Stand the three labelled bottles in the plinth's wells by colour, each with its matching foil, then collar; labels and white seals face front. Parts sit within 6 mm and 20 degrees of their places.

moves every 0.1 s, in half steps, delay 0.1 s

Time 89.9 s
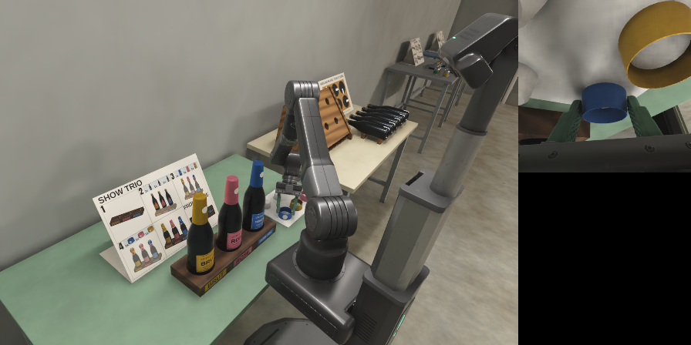C531 R548712524493581441599501489057e544581520

R502456496
R501460498
R498470499
R499484497
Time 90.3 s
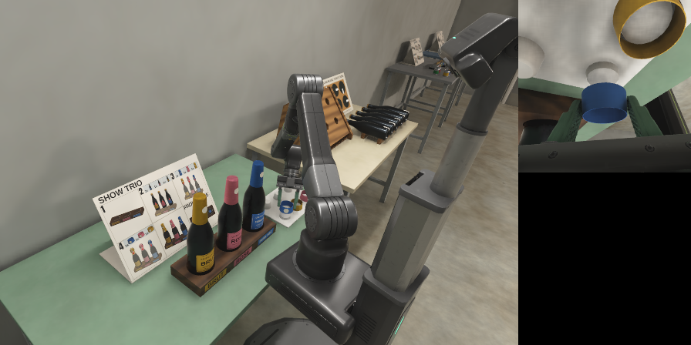C531 R548703524493581442599500488057e545574516

hold
hold
hold
R499480497500496500500
R497458497500490500500
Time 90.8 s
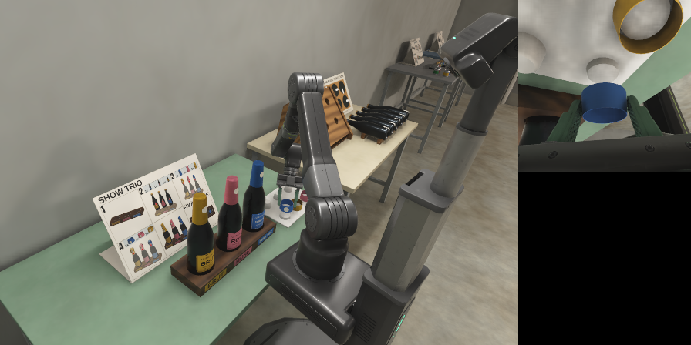C531 R548702524493581441599500488057e545573515

R492432494501484498500
R486414492498480499500
R483404490498476499500
R483402490500472500500
